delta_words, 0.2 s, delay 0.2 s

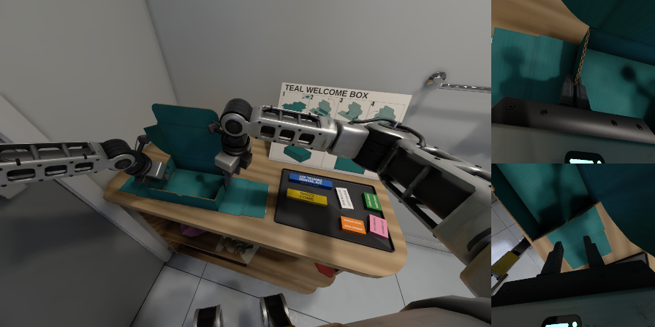R -39 385 322, -10 99 7, 48 -2 88, 37. L -295 460 381, 8 90 42, 98 0 -20, 3. Base. Head -8 46. Camera 491, 0 72 70, 100 0 0

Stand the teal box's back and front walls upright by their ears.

R right 56 down 8 near 11 tipaway 6 cw 33 tipleft 12 close 20 L down 1 tipnear 1 close 3 B500500500 E499499
